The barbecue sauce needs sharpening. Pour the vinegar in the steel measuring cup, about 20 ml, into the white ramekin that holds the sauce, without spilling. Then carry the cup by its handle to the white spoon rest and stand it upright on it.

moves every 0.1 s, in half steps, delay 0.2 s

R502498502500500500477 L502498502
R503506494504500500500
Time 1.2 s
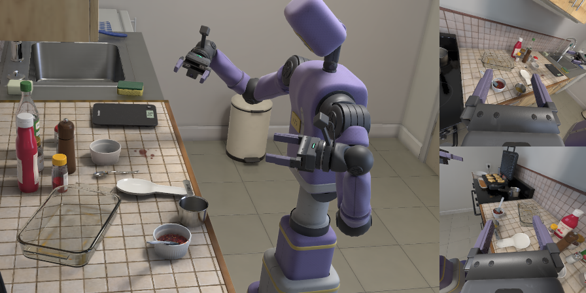C527 R489664673478507403405474520068e542695731 L537657562405507529527482594068e595704569

R506516483510498499500
R508528469518496496500
R509542455525492493500
R508552447531492492500
R510556445534492494500
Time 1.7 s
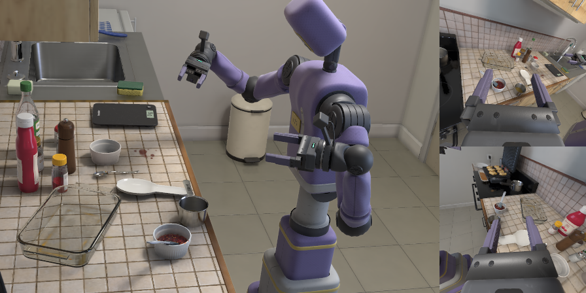C527 R490670666481520404404475513045e540693731 L537657562405507529527482594068e595704569

R510558446536492494500
R510560448535492492500
R510564450535492492500
R508566451533492492500
R509566453533490492500
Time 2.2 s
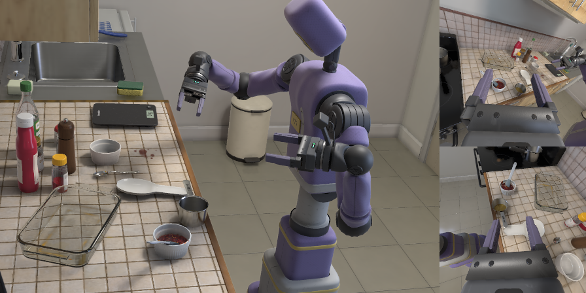C527 R491687651491551414402481499045e531690726 L537657562405507529527482594068e595704569

R509568455536490494500
R511570456536492494500
R511572460533492492500
R512574462531492492500
R512574464532492494500
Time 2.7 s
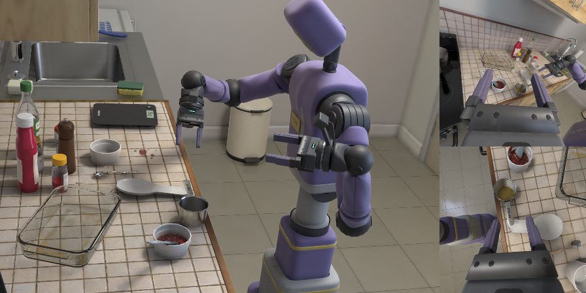C527 R493707638503576435401491485045e523692711 L537657562405507529527482594068e595704569

R511562473528494495500
R508544481520496498500
R505524491510498499500
R504508500
hold
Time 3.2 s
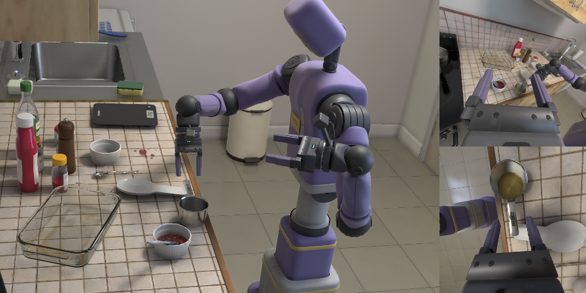C527 R495722631510588453402500479045e520693699 L537657562405507529527482594068e595704569

hold
hold
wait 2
R502496504
hold
R502498504
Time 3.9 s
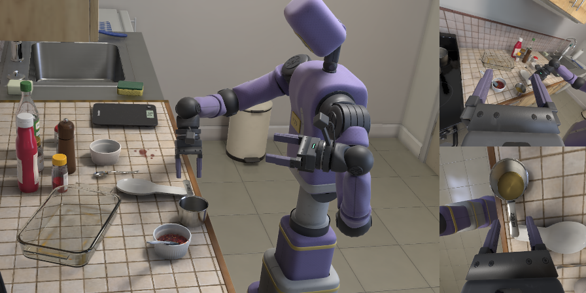C527 R495722631510587453402500479045e520693699 L537657562405507529528482594068e595704569

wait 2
R505516493
R506534485
R508544479
R507546477
R506538483
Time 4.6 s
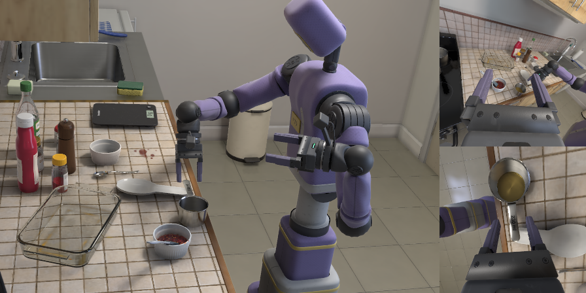C527 R496727628510587453402500479045e521696697 L537657562405507529527482594068e595704569

R505522491
R504510498
hold
hold
hold
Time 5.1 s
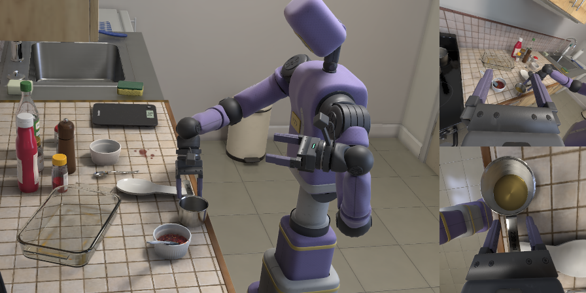C527 R496734624510588453402500479045e522698694 L537657562405507529527482594068e595704569

R502498502500500500460
R502498502500500500460
R502498504500500500460
hold
hold
hold
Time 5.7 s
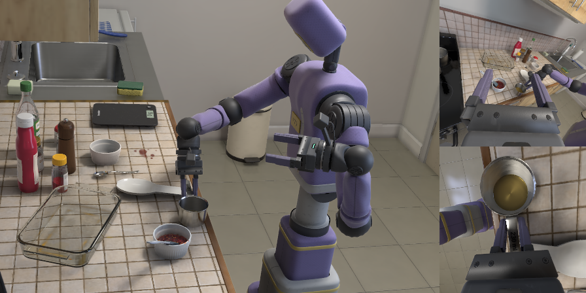C527 R496734624510588453402500479017e522698694 L537657562405507529527482594068e595704569

hold
hold
R502484502
R502466500
R500446496
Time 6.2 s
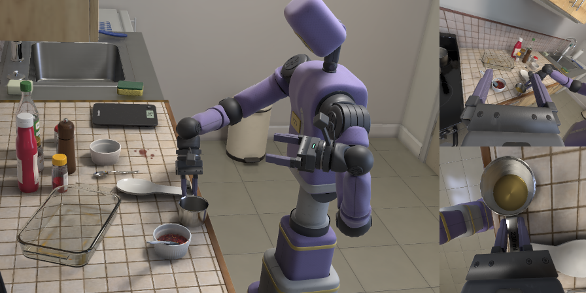C527 R497734624510588453402500479017e522698694 L537657562405507529527482594068e595704569

R497432488
R496442484
R496460482
R497480490
hold
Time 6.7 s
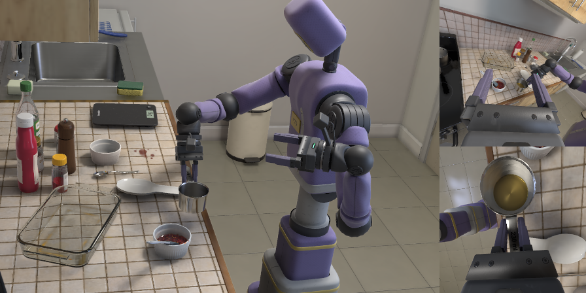C527 R495720621510588453402500479017e518692690 L537657562405507529527482594068e595704569

R502498504
hold
R500498500
R491498489500500502500
R481496476500500504500
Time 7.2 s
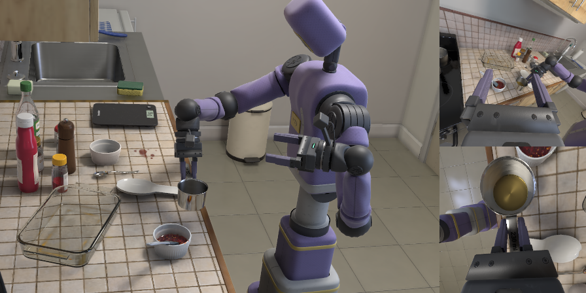C527 R495719620510588453402500479017e518692689 L537657562405507529527482594068e595704569

R465492458500500514500
R454488447499500524500
R456484449500500532500
R462482454500500536500
R467482462500500538500
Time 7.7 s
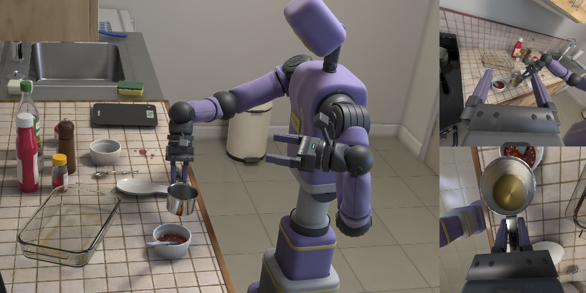C527 R486717610500589454403488479017e517686677 L537657562405507529527482594068e595704569

R472484467500500538500
R476486471500500538500
R483488472502500538500
R487492477502500538500e504492481
R490494481500500538500
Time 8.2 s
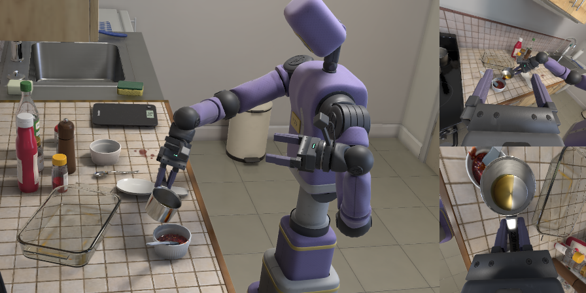C527 R477714599469584456413456478017e518682669 L537657562405507529527482594068e595704569

R496496486500500536500
R503498490500500536500
R505498495502498536500
R510498499502498534500
R512500501500500532500e514528498
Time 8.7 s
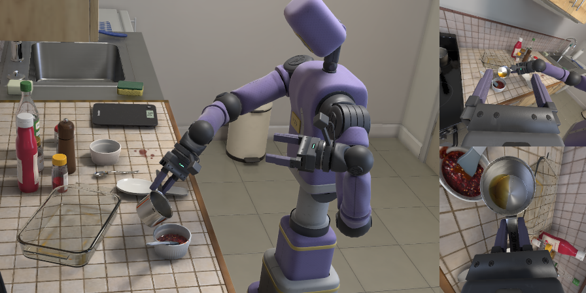C527 R475713594441569458433430477017e519685668 L537657562405507529527482594068e595704569

R512500503501500528500e520534496
R512498503501500526500e522532495
R510498503501500524500e522530495
R510500503501500522500e522528495
R510500503501500522500e522526495
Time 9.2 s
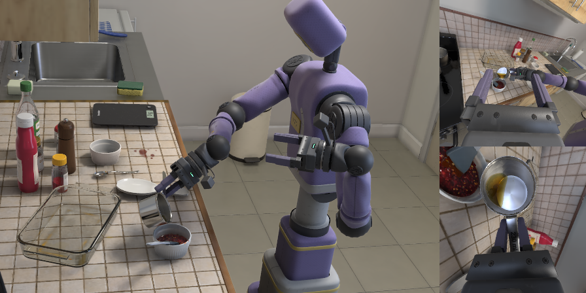C527 R477714593425551459455414475017e524693669 L537657562405507529528482594068e595704569

R512500503501500524500e524526495
R512500503501500524500e524526495
R512500503501500524500e523524493
R512500503501500524500e525522493
R512500503501500522500e525520493
